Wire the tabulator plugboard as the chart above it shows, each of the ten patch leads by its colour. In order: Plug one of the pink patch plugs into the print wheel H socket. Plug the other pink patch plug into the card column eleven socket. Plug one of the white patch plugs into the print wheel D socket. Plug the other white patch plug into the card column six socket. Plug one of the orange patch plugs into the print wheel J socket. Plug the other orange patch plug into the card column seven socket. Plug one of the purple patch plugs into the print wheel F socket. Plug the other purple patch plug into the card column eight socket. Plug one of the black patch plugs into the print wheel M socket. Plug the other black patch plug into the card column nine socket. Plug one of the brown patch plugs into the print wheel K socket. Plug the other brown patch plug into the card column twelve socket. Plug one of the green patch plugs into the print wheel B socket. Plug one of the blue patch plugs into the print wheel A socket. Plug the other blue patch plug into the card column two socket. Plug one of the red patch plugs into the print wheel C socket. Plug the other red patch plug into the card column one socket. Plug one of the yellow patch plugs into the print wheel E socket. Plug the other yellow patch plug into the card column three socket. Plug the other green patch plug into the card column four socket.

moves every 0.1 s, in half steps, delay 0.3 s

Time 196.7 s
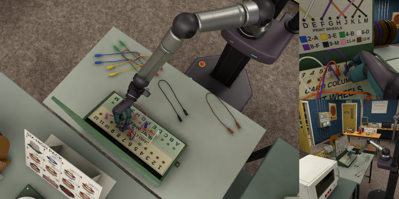C571 R468813325505559419413463468000t519536624i516558626m507545562r490543556l478542551e533725404

Rt498494500i499506499m500497508r500498507l501498507
Rt498493501i499506500m500499508r500499505l501499505
Rt499493500i499506500l500499503
Rt500496500m500501503r500500502l500500502
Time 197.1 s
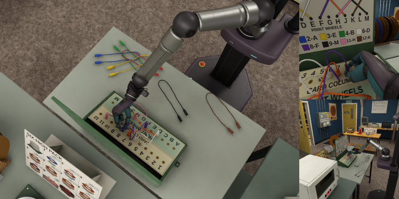C571 R468813325507560420412466467001t516535624i516559625m507544566r490541559l478541553e534724404

Rt500499500i500501500m500500502r500500502
Rr500500502l500500502
Ri500499500r500500502
hold
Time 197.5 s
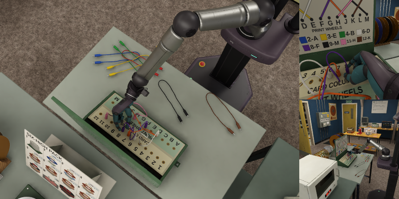C571 R468813325507560420412466467011t515528624i515565625m507544573r490541564l478539557e534724404

Rr500499501l501500501
hold
R503492504
R505482511
R509462525
R516438543500500502500
R533420555506496517500
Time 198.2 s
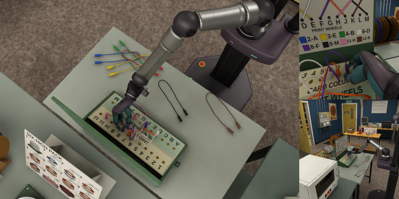C571 R469812325507560420412466467010t515528624i515565625m507543574r490540566l479539560e534723405

R553412560515488540500
R567420555522482563500
R574436546528478578500
R578454537531472585500
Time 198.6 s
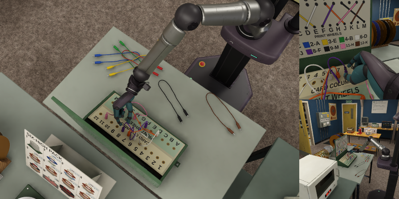C571 R471803332505561421414463466010t515528624i515565625m507543574r490540566l479539560e537710408

R577470531531464587500
R575480526529454583500
R571488524528446580500
R570494522524438576500
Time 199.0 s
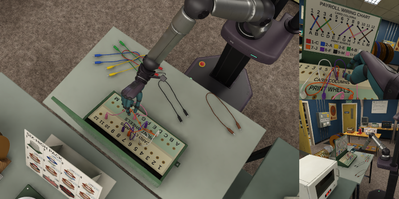C571 R482793340486571431441438448010t515529624i515565625m507543574r490540566l479539560e544697407

R568502521520434573500
R568508521517430569500
R568512521515426567500
R568516519512422564500
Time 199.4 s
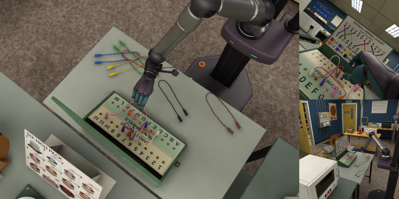C571 R493791344472572436491432427010t515529624i515565625m507543574r490540566l479539560e547695405

R566520519508420562500
R566524519504418559500
R566528519502416557500
R566532517499414554500
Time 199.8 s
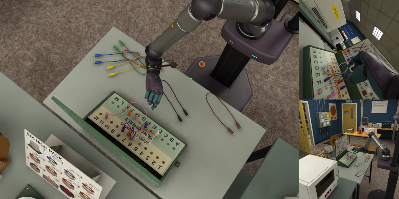C571 R504792347473567431545445430010t515529624i515565625m507543574r490540566l479539560e547696403

R566538517497412550500
R567544515496410546500
R569550513496410542500
R573560512499408536500
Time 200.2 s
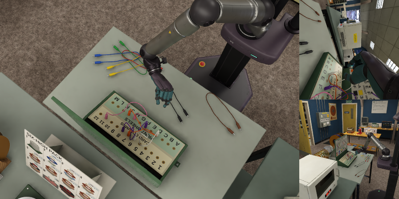C571 R515797349487560421586468461010t515529624i515565625m507543574r490540566l479539560e546701398

R577574510502410531500
R580590509505418525500
R578606506506430519500
R566610505506450513500
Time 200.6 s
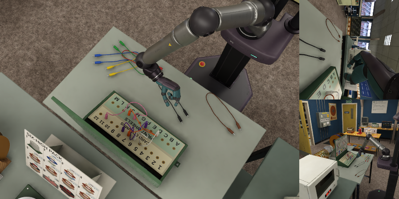C571 R528805351514559420599490510010t515529624i515565625m507543574r490540566l479539560e547707390

R548606504505470509500
R530588504
R518564504
R508538503
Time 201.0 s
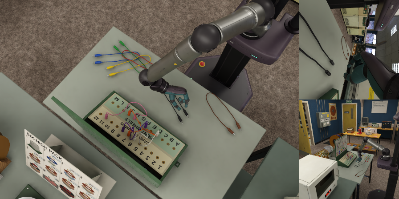C571 R540823352536564432589499546010t515529624i515565625m507543574r490540566l479539560e549718380

R504518503500500500500
hold
hold
hold
